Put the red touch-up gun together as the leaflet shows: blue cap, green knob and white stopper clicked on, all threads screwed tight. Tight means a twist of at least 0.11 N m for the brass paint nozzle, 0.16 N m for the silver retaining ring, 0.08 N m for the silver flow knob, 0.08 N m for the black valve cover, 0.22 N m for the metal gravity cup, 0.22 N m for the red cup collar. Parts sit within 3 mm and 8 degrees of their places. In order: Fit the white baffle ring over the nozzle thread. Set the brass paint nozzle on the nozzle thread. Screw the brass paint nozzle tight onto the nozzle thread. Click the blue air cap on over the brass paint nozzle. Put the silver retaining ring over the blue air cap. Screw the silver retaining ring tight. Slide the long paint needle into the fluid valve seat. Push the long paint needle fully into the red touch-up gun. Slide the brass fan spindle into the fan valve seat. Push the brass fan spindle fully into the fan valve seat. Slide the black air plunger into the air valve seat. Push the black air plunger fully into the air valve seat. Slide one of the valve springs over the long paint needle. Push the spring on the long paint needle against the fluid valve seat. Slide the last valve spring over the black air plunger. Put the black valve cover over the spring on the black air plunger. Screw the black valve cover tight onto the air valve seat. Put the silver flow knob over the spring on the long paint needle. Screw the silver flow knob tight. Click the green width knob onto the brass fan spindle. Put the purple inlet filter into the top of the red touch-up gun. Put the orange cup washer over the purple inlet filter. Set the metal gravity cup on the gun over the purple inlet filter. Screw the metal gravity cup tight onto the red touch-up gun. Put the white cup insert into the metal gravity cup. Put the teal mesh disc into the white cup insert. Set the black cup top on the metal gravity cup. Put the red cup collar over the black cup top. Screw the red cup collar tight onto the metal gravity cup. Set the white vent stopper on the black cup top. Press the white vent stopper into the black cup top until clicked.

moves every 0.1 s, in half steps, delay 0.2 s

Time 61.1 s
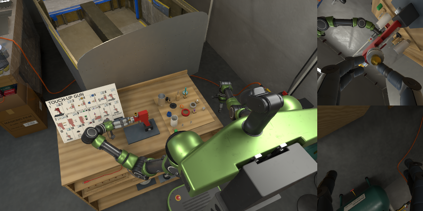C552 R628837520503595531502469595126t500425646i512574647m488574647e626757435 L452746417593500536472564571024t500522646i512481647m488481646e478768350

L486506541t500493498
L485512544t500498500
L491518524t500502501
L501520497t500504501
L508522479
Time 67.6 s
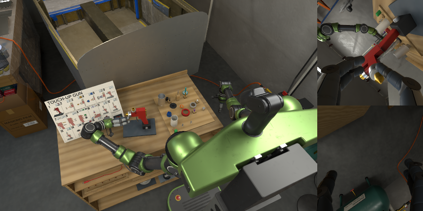C552 R628837520504595531502469595126t500425646i512574647m488574647e626756435 L451752422597500524481565574021t500520645i512481647m488481647e473763356

L497494517502508499500
L497494517503508501500
L497492519503508501500
L498492516503508501500
L499492513
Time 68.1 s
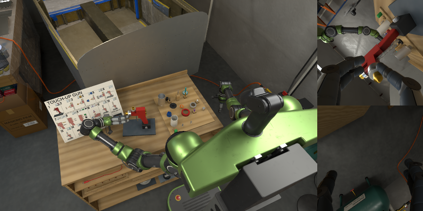C552 R628837519504595531502469595126t500425646i512574647m488574647e626756435 L449752425598500517487565575022t500520646i512481647m488481647e470760360

hold
hold
hold
Lt500501500
Lt500494500i500505500m500505500
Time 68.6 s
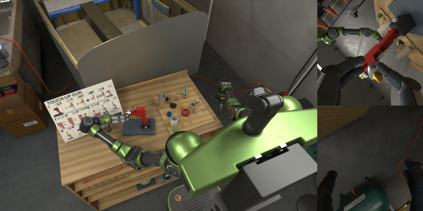C552 R628837520504595531502469595126t500425646i512574647m488574647e626756435 L449752426599500515488565575023t500521646i512481647m488481647e469758361

hold
Lt500493499i500505500m500505500
Lt500491499i500505500m500506500
Lt500494498i500501500m500501500
Lt500486495i500506498m500506498
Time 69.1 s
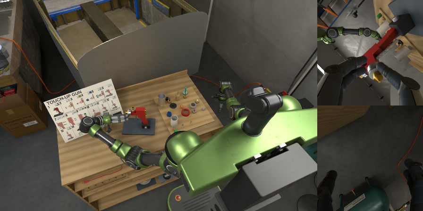C552 R627837520504595531502469595126t500425646i512574647m488574647e626757435 L449752427599501515488565575017t500521647i512487647m488487647e469758361

Lt500477490i500512495m500512495
Lt500468484i500518491m500519491
Lt500470485i500515493m500515493
Lt500477488i500508496
Lt500490496i500505499m500505498
